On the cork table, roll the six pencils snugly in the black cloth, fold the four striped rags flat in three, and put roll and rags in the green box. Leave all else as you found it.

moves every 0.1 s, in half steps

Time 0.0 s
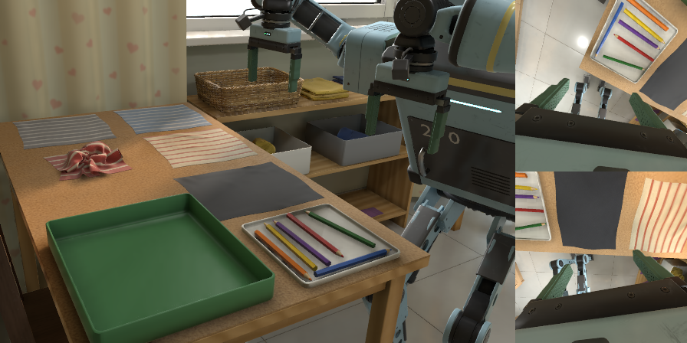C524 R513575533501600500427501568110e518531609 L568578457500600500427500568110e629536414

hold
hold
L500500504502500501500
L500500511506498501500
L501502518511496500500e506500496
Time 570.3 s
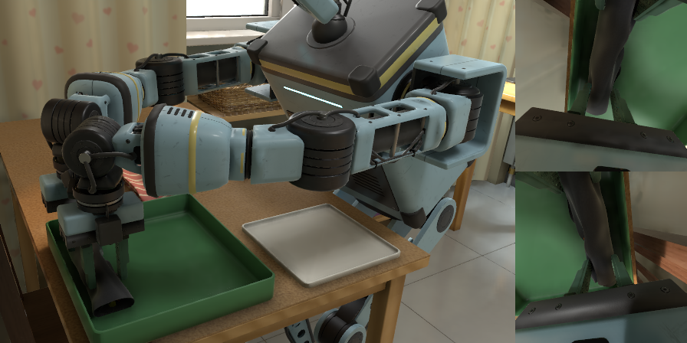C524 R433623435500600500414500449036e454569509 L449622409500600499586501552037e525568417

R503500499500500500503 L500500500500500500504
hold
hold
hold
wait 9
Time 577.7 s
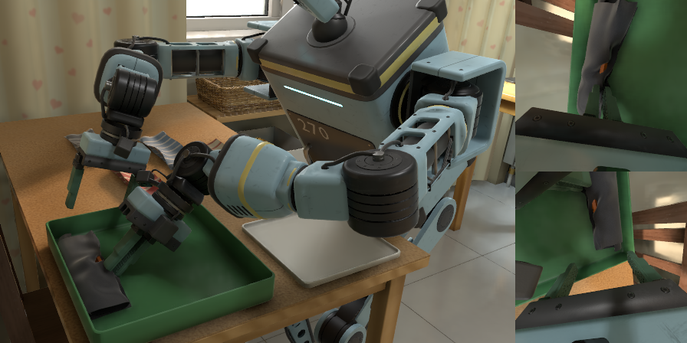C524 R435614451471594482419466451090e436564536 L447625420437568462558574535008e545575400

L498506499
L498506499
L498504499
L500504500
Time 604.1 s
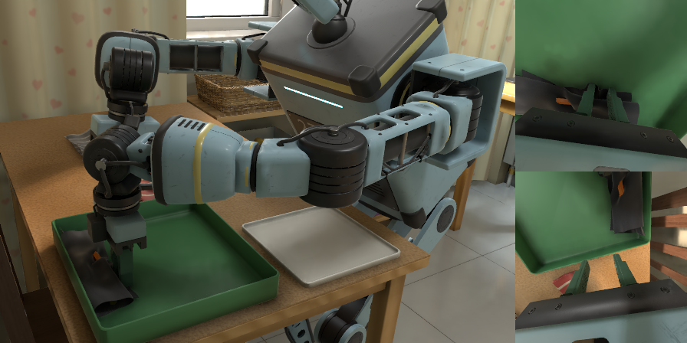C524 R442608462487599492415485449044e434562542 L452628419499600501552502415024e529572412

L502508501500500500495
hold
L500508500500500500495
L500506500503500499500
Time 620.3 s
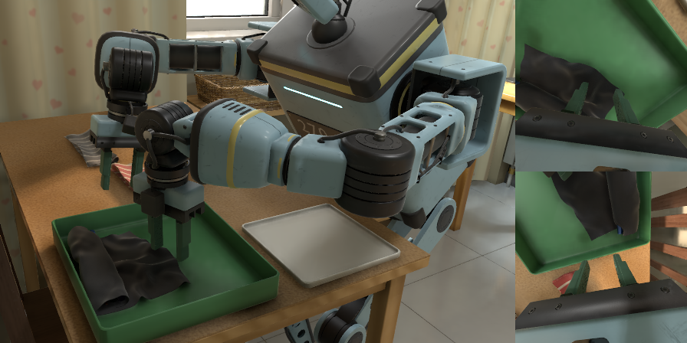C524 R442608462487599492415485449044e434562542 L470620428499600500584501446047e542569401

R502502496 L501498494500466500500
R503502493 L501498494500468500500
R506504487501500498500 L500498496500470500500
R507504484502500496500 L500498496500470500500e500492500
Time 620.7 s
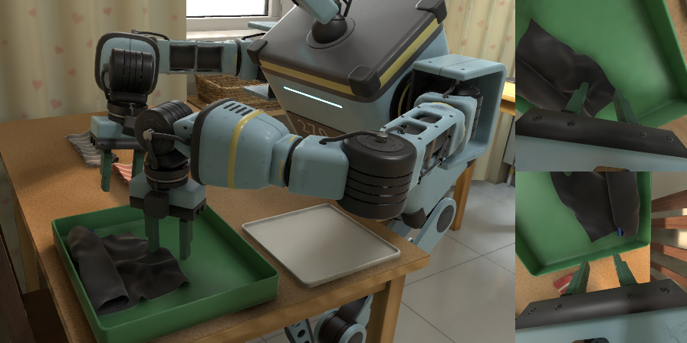C524 R443609460488599492415486449044e435562540 L470620427499600500595501469047e542569401

R511506479503500497500 L500500496500472500500
R512508477503500497500 L500500496500472500500
R513510475502500495500 L500502496501470498500
R512508473502500495500 L499502493498468499500
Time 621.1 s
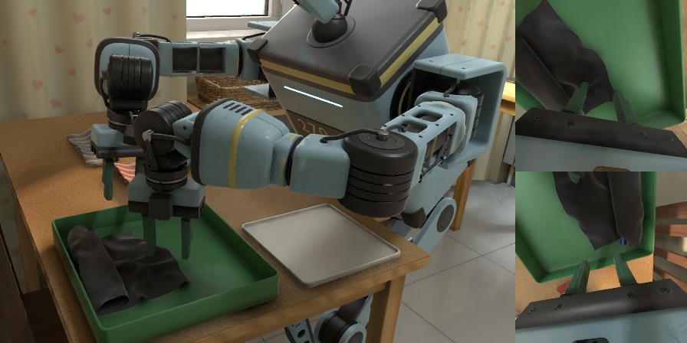C524 R445610455491599495415490449044e437563535 L470620426500600500600500491047e542568401

R511510474502500495500 L500502496498468499500
R510512476502500496500 L501502494500466500500
R509512480502500496500 L501502494500466500500
R508512482502500496500 L498502495500466500497
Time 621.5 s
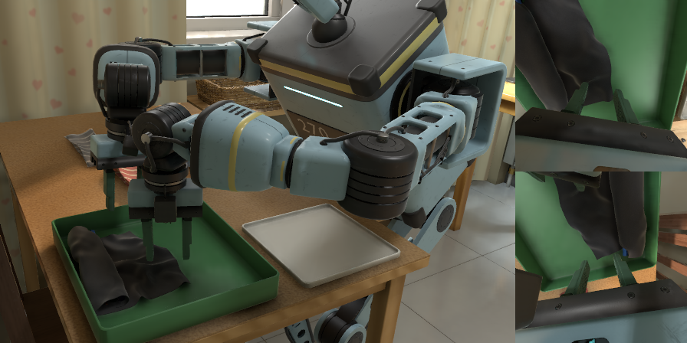C524 R448613450494600497414493449044e440564529 L470620424500600500599500516047e542569401

R506512487502500496500 L498502495500468500500
R505514489502498496500 L500502496500470500500e501496498
R504518491502500496500 L500504496500472500500
R504520491502500496500 L500504496500474500500
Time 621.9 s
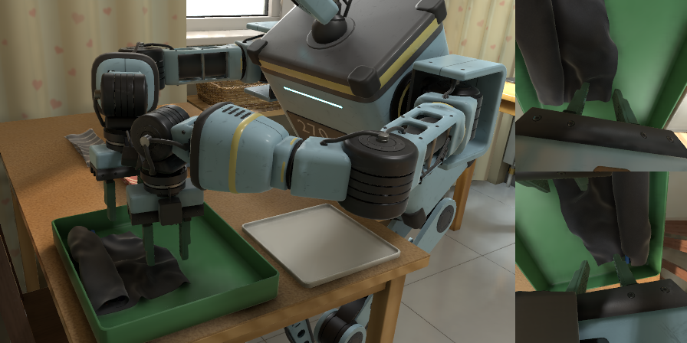C524 R449616448497600498414497448044e441567526 L469621423500600500592500538044e543569400

R503522493503500497500 L499504497500478500500
R502524495503500497500 L499504497500484500500
R501522494 L501506498500488500500
R502520496501500498500 L501506498500492500500
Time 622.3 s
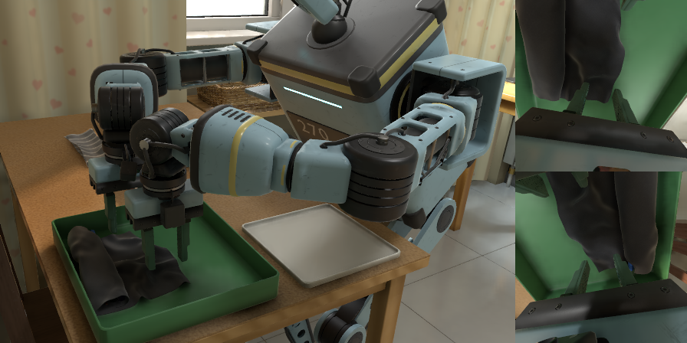C524 R449621446499600500414499448044e443569523 L469622423500600500586500550044e543570400

R501520498 L501508498
R500520500e500502500 L500510500
R500520500 L500514500
R500518500 L500516500
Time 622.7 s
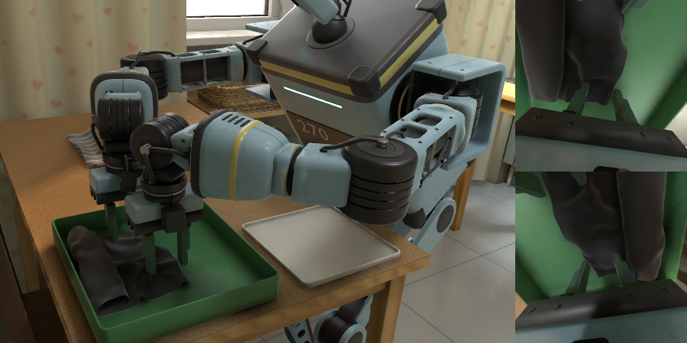C524 R449625446500600500414500448044e443571523 L469624423500600500586500552044e543571400

R500516500 L500514500
R500510500 L500510500
L500506500
hold
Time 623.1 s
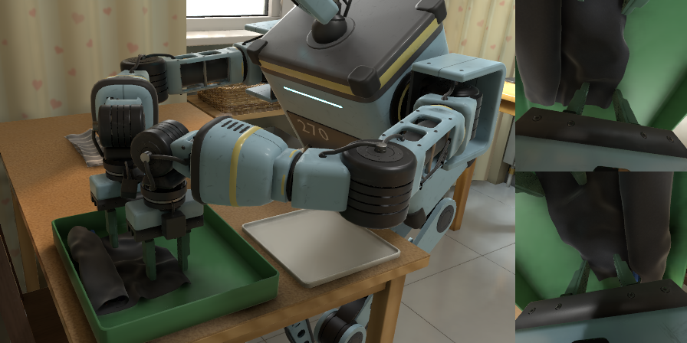C524 R449628446500600500414500448044e443572523 L469626423500600500586500551044e543572400

hold
hold
R496502498 L498502499
R493504495 L495504498
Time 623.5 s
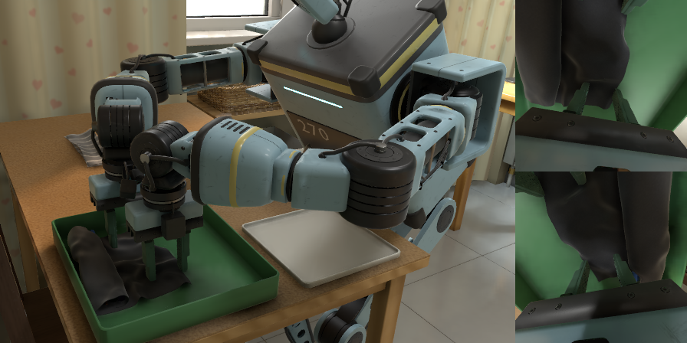C524 R449628446500600500414500448044e443572523 L469627422500600500586500551044e543572401

R493506495 L493506497
R493506497 L495506498
L496504498
R498502499
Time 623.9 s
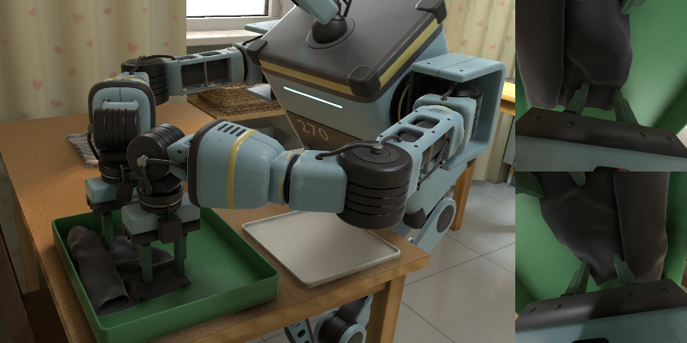C524 R448629445500600500414500448044e443573523 L468628422500600500586500551044e542573401

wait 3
R500504500 L500504500
R500508500 L500508500
R500510500 L500510500
hold
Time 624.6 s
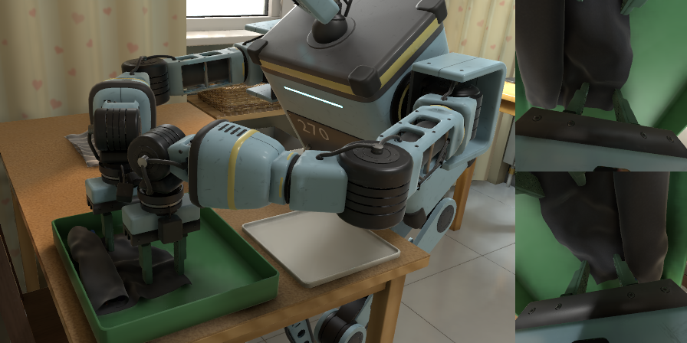C524 R448629445500600500414500448044e444573522 L468628422500600500586500552044e542573401

hold
R500508500
L500508500
R500506500
hold
L500506500
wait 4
R500508500 L500508500500500500500
hold
L501508498500500500500
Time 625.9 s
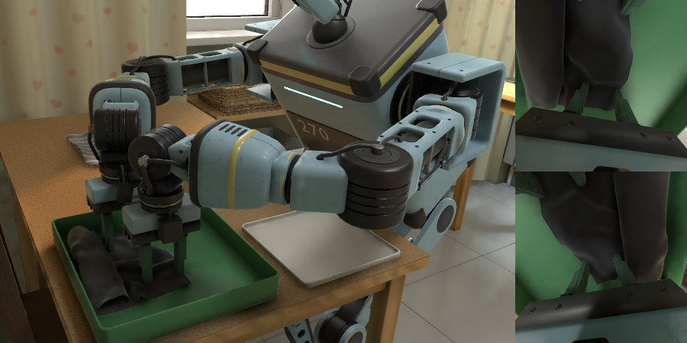C524 R448629445500600500414500448044e444573522 L468628422499600500586501552044e542573401

R500506500
hold
L500506500
hold
L500508500
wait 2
R500508500
hold
R500508500501500498500 L500506500
R500506500
L500508500
hold
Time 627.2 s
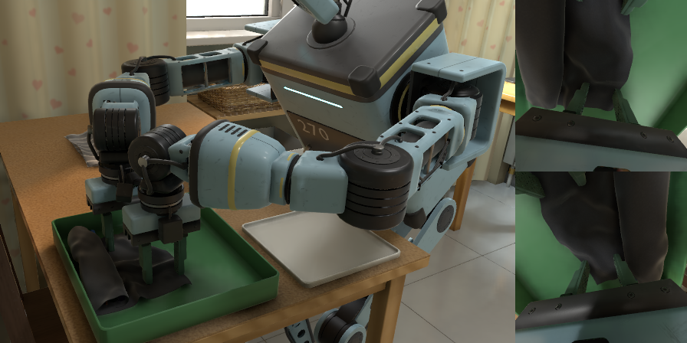C524 R448629445500600500414500448044e444573522 L468628422499600500586501552044e542573401

R500508500
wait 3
R500506500500500500495 L500506500500500500495
hold
L500508500
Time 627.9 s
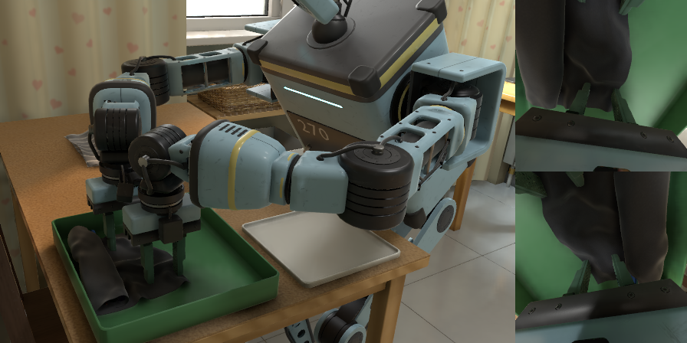C524 R448629445500600500414500448039e444573522 L468628422499600500586501552039e542573401

R498508499
R498508499501500498495 L500508500500500500495
hold
R500506500
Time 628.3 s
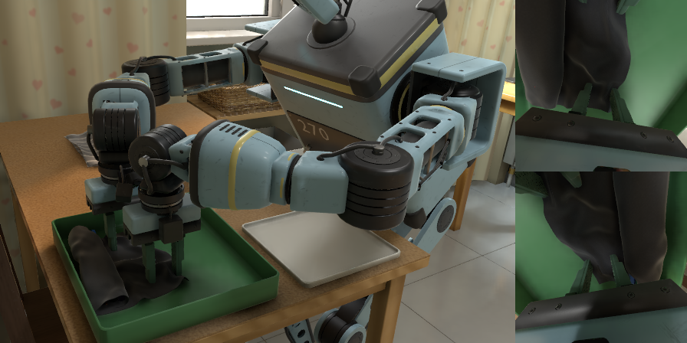C524 R448629445501600500414501448034e444573522 L468628422499600500586501552034e542573401

hold
hold
R500508500
L500506500
hold
R500506500
L500508500
hold
hold
hold
R500508500
hold
hold
hold
R500506500
hold
hold
hold
R500508500
L500506500
hold
R500506500 L500508500
hold
hold
hold
R500508500
hold
hold
R500506500
hold
hold
hold
R500508500
hold
hold
R500506500
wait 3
R500508500
hold
hold
R500506500
hold
hold
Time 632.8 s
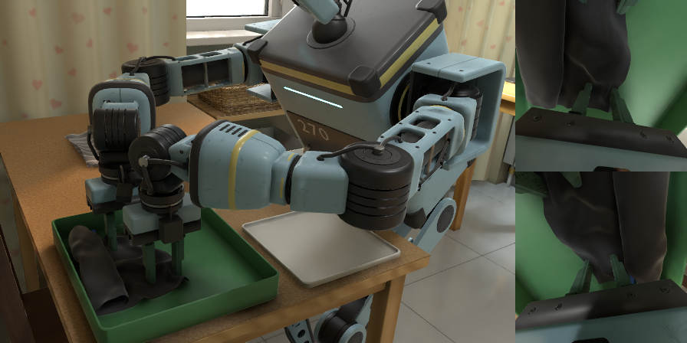C524 R448629445500600500414500448034e444573522 L468628422499600500586501552034e542573401

R500508500
hold
R500506500500500500494 L500506500500500500495
hold
L498508499
hold
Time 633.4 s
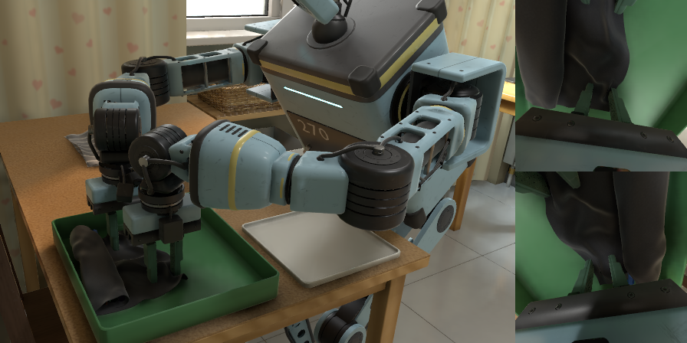C524 R448629445500600500414500448028e444573522 L468628422499600500586501552029e542573401

R497508501
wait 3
R500506500
hold
hold
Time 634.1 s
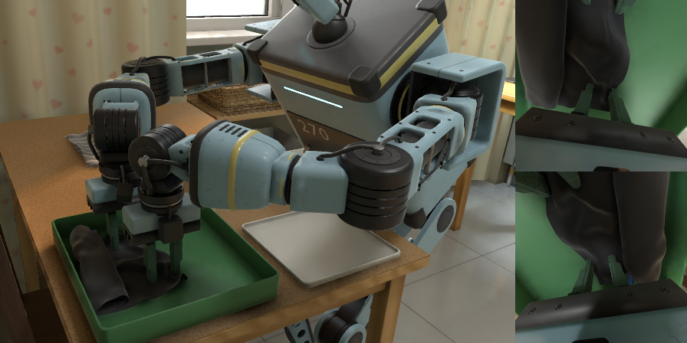C524 R448629445500600500414500448028e444573522 L468628422499600500586501552029e542573401

hold
hold
R497508501
hold
hold
R500506500
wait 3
R499508502
hold
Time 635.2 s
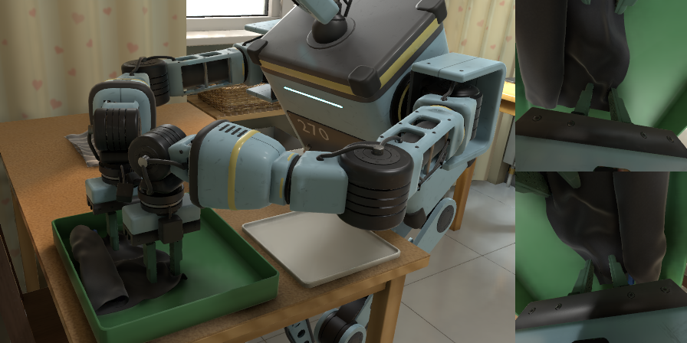C524 R448629445500600500414500448028e444573523 L468628422499600500586501552029e542573401

hold
hold
R498506499
hold
R500508500
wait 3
R500506500
hold
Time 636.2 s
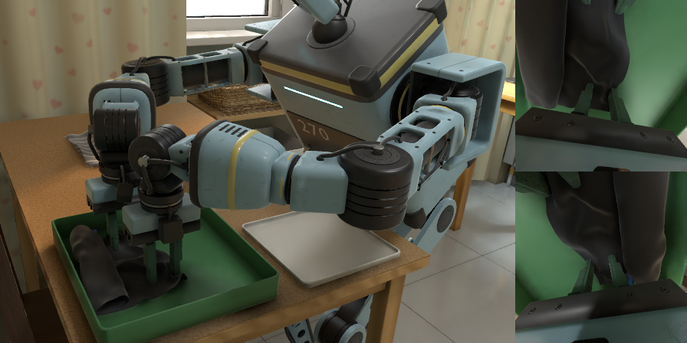C524 R448629445500600500414500448028e444573522 L468628422499600500586501552029e542573401

hold
hold
hold
hold
R500508500
hold
hold
hold
R500506500
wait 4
R498508499
hold
hold
R499506502
hold
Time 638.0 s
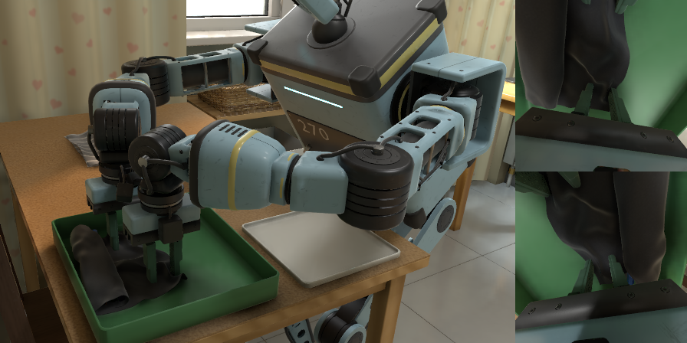C524 R448629445500600500414500448028e444573522 L468628422499600500586501552029e542573401

R498506499500500500495 L500508500500500500494
R498508499
hold
R500506500
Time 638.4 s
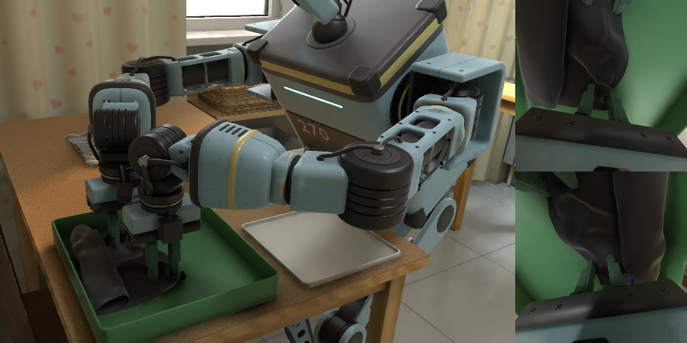C524 R448629445500600500414500448023e444573522 L468628422499600500586501552024e542573401

R500506500501500498495 L501508498498500499495
hold
hold
R500508500
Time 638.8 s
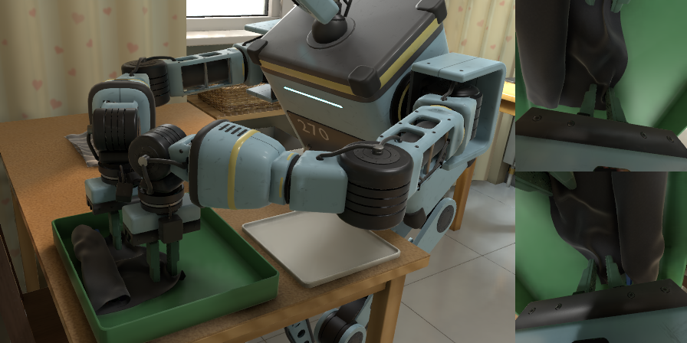C524 R448629445501600500414501448018e444573522 L468628422499600499585501552019e542573401

R499508502500500500495 L500508500500502500495
hold
hold
R498508499
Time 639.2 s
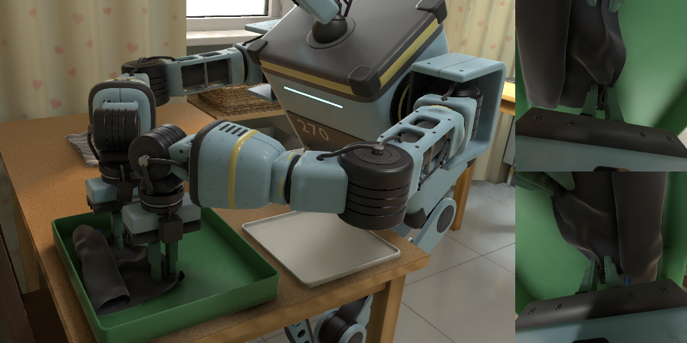C524 R448629445501600500414500448014e443573523 L468628422499600500586501551014e542573401

R498508499502500501493 L501508498500500500493
R498506499502500501493 L501506498500500500493
L500508500501500498495
R499508502500500500495
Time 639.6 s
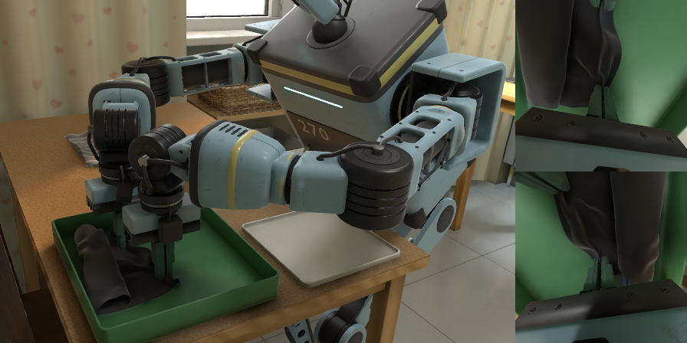C524 R448629445500600500414500448002e444573522 L468628422499600500586501551002e542573401

hold
R499506502 L500508500500500500500
hold
hold
